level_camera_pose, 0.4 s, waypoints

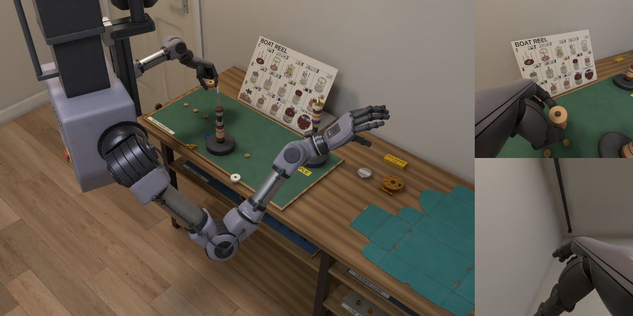R 361 874 1125, 98 18 8, 19 -98 -1, 96, tips 15 -12 123, 26 105 124, 5 106 125, -16 106 122, -40 102 103. L -129 1177 1806, 26 87 -42, -77 -8 -63, 13, tips 14 -27 124, 22 -65 126, 5 -45 63, -12 -43 56, -28 -40 51. Base. Camera 1369, -1 66 75, 100 1 0
R590718531598518508519402499096t500500500i500500500m500500500r500500500l500500500 L468794701526587458423492437013t500500500i500500500m500500500r500500500l500500500 B500500500

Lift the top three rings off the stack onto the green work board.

L468812704524587457421492439000t504489497i499512497
